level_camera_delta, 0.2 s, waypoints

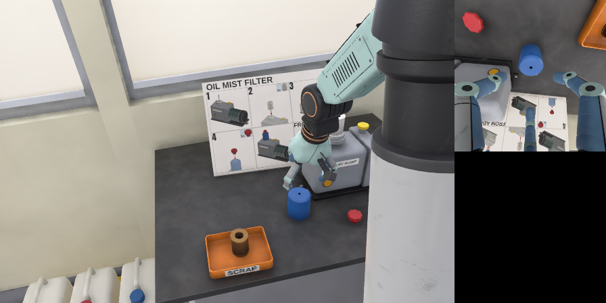R 145 529 640, -9 95 29, -97 -15 21, 86, tips 0 -51 146, 44 26 146, -44 26 147. Base. Camera 1408, -5 57 82, 100 8 0

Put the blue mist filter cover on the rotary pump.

R500526498500498500501t500499500i500500500m500500500 B500500500
